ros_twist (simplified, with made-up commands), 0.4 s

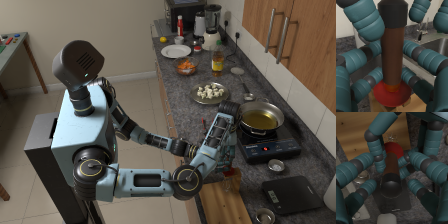R 550 -57 275, 1 0 -100, 23 97 0, 39, tips 19 -28 131, 19 27 131, -19 28 131, -19 -28 131. L 564 -60 217, 82 -57 0, -57 -82 0, 16, tips 19 16 130, 19 -16 130, -19 -16 130, -19 17 130. Base. Camera 250 -749 1082, 9 78 -62, 99 -16 -6

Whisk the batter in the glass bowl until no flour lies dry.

right_twist: {linear: {x: 0.018, y: -0.037, z: 0.001}, angular: {x: 0.00, y: 0.00, z: 2.19}}
right_gripper: {position: 0.039}
right_thumb: {thumb_x: 0.000, thumb_y: 0.000, thumb_z: 0.000}
right_index: {index_x: 0.000, index_y: 0.000, index_z: 0.000}
right_middle: {middle_x: 0.000, middle_y: 0.000, middle_z: 0.000}
right_ring: {ring_x: 0.000, ring_y: 0.000, ring_z: 0.000}
left_twist: {linear: {x: 0.000, y: 0.000, z: 0.000}, angular: {x: 0.00, y: 0.00, z: 0.00}}
left_gripper: {position: 0.001}
left_thumb: {thumb_x: 0.000, thumb_y: 0.000, thumb_z: 0.000}
left_index: {index_x: 0.000, index_y: 0.000, index_z: 0.000}
left_middle: {middle_x: 0.000, middle_y: 0.000, middle_z: 0.000}
left_ring: {ring_x: 0.000, ring_y: 0.000, ring_z: 0.000}
cmd_vel: {linear: {x: 0.000, y: 0.000}, angular: {z: 0.000}}
